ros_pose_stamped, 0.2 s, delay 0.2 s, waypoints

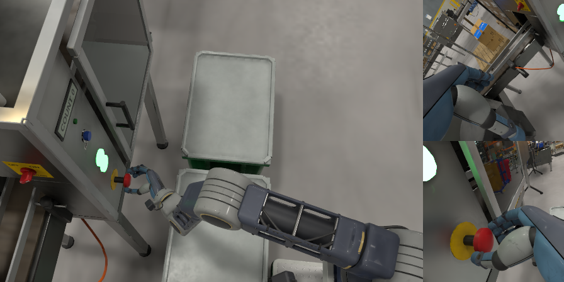R 832 -362 903, 94 0 -34, 0 -100 0, 43, tips 14 12 105, 18 68 106, 3 68 106, -10 62 102. L 565 5 1370, 0 0 -100, -100 0 0, 81, tips 13 10 103, 18 -89 104, 3 -89 105, -11 -90 102. Camera 553 -10 2005, 4 -42 -91, -99 -10 0
right_pose: {position: {x: 0.8317, y: -0.3618, z: 0.9028}, orientation: {x: 0.820, y: 0.000, z: 0.572, w: 0.000}}
right_gripper: {position: 0.0431}
right_thumb: {thumb_x: 0.0139, thumb_y: 0.0124, thumb_z: 0.1047}
right_index: {index_x: 0.0176, index_y: 0.0679, index_z: 0.1056}
right_middle: {middle_x: 0.0029, middle_y: 0.0683, middle_z: 0.1057}
right_ring: {ring_x: -0.0104, ring_y: 0.0622, ring_z: 0.1024}
left_pose: {position: {x: 0.5647, y: 0.0052, z: 1.3696}, orientation: {x: 0.707, y: -0.707, z: -0.001, w: 0.000}}
left_gripper: {position: 0.0806}
left_thumb: {thumb_x: 0.0126, thumb_y: 0.0103, thumb_z: 0.1033}
left_index: {index_x: 0.0178, index_y: -0.0890, index_z: 0.1043}
left_middle: {middle_x: 0.0034, middle_y: -0.0895, middle_z: 0.1053}
left_ring: {ring_x: -0.0106, ring_y: -0.0901, ring_z: 0.1021}

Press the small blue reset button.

right_pose: {position: {x: 0.8272, y: -0.3614, z: 0.9040}, orientation: {x: 0.824, y: 0.002, z: 0.566, w: 0.001}}
right_gripper: {position: 0.0541}
right_thumb: {thumb_x: 0.0126, thumb_y: 0.0057, thumb_z: 0.1045}
right_index: {index_x: 0.0177, index_y: 0.0729, index_z: 0.1056}
right_middle: {middle_x: 0.0029, middle_y: 0.0721, middle_z: 0.1057}
right_ring: {ring_x: -0.0104, ring_y: 0.0729, ring_z: 0.1024}
left_pose: {position: {x: 0.5648, y: 0.0050, z: 1.3701}, orientation: {x: 0.707, y: -0.707, z: 0.000, w: 0.000}}
